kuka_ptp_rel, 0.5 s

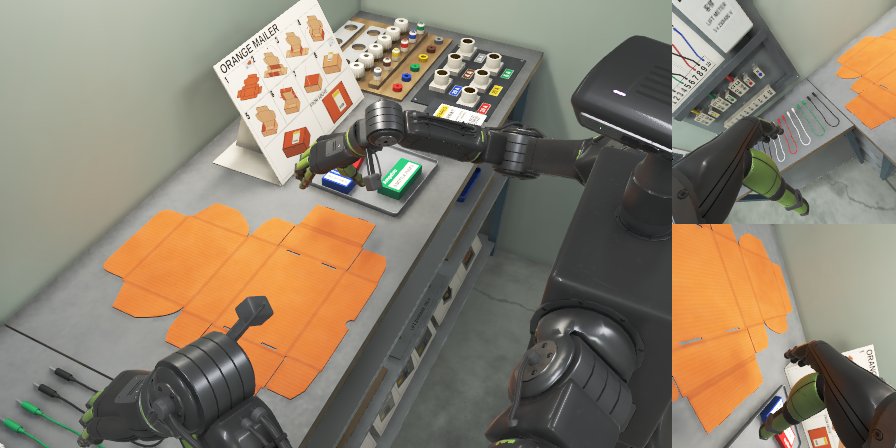R joints 48 36 -41 102 29 -86 5, 569 -241 942, 13 -40 -91, 91 41 -5, 96, tips 15 -12 123, 21 106 124, 4 106 125, -13 107 122, -28 104 102. L joints 37 83 -2 108 82 -90 19, 415 446 1134, 0 0 -100, -100 0 0, 96, tips 15 12 123, 21 -106 124, 4 -106 125, -13 -107 122, -28 -104 102. Torso joints 425. Base. Camera 64 699 1797, 35 -65 -67, -89 -47 0

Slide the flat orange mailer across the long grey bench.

R: PTP_REL {A1 -0.02, A2 0.03, A3 0.01, A4 0.14, A5 -0.01, A6 -0.08, A7 0.06}
L: PTP_REL {A1 11.73, A2 -17.65, A3 -19.46, A4 7.64, A5 -20.74, A6 -2.86, A7 1.67}
